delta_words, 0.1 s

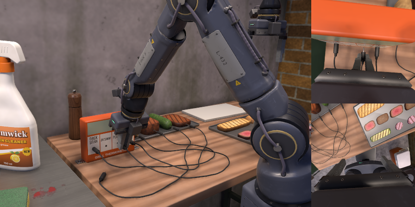R 353 86 939, 0 100 0, 95 0 30, 110. L -95 359 851, -23 92 31, 80 0 59, 11. Camera 412, 1 25 97, 100 -2 0

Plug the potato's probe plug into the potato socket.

R right 0 tipaway 0 L left 3 away 5 close 11
